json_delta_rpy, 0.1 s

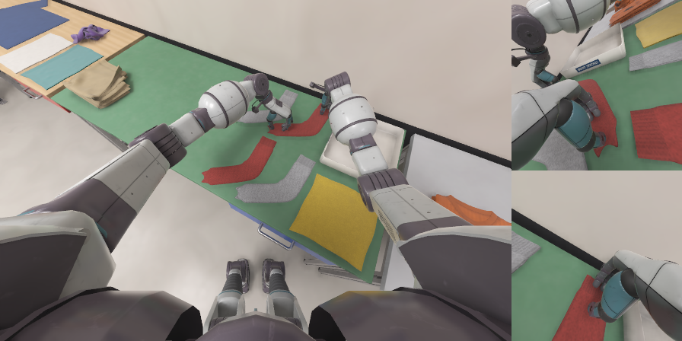R 845 -375 822, 0 0 -100, 83 -55 1, 36, tips 21 30 153, 30 86 155, 6 86 154. L 714 -114 821, 0 0 -100, 3 100 0, 36, tips 21 -30 153, 30 -86 154, 6 -86 154. Base. Head 0 63. Camera 109 0 1514, 46 0 -89, 0 -100 0

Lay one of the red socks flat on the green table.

{"right": {"position": {"x": -0.4, "y": 0.3, "z": -0.4}, "grip": 0.27, "thumb": {"thumb_x": 0.0, "thumb_y": 2.0, "thumb_z": 0.2}, "index": {"index_x": 0.0, "index_y": -2.0, "index_z": -0.5}}, "left": {"position": {"x": -0.3, "y": -0.6, "z": -0.2}, "grip": 0.28, "thumb": {"thumb_x": -0.2, "thumb_y": -2.1, "thumb_z": 0.1}, "index": {"index_x": 0.0, "index_y": 1.5, "index_z": -0.4}, "middle": {"middle_x": 0.1, "middle_y": 1.8, "middle_z": -0.1}}}
